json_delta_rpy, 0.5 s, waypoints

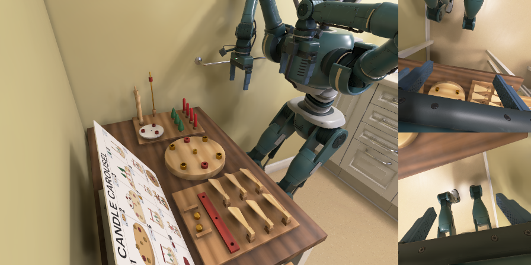R 342 -87 1018, 0 0 -100, 0 -100 0, 110. L 257 132 1115, 0 0 -100, 0 100 0, 110. Base. Camera 870 740 1388, -32 -77 -55, -93 37 2

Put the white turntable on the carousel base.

{"left": {"position": {"x": 25.9, "y": -5.6, "z": 16.5}}}
